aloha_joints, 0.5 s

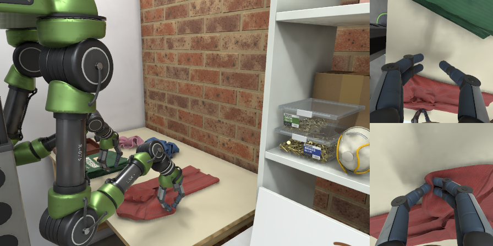R joints -23 -17 124 -24 -75 -142, 393 -138 17, 0 0 -100, -96 28 0, 3, tips 0 -10 146, 12 11 146, -12 10 146. L joints -16 -30 144 -20 -79 -151, 315 195 83, 0 1 -100, 96 27 1, 31, tips 0 25 145, 12 -23 147, -12 -23 146. Torso joints 603. Base. Camera -131 -867 587, 61 75 -27, 78 -63 0
[-0.274, -0.528, 2.515, -0.352, -1.372, -2.642, 0.24, 0.000, 0.025, 0.145, 0.012, -0.023, 0.147, -0.012, -0.023, 0.146, -0.394, -0.298, 2.168, -0.427, -1.309, -2.475, 0.03, 0.000, -0.010, 0.146, 0.012, 0.011, 0.146, -0.012, 0.010, 0.146, 0.603, 0.000, 0.000, 0.000]

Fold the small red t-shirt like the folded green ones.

[-0.274, -0.526, 2.515, -0.352, -1.374, -2.643, 0.25, 0.000, 0.024, 0.145, 0.012, -0.024, 0.146, -0.012, -0.024, 0.147, -0.400, -0.302, 2.165, -0.432, -1.306, -2.468, 0.00, 0.000, 0.000, 0.143, 0.012, 0.003, 0.145, -0.012, 0.001, 0.145, 0.603, 0.000, 0.000, 0.000]
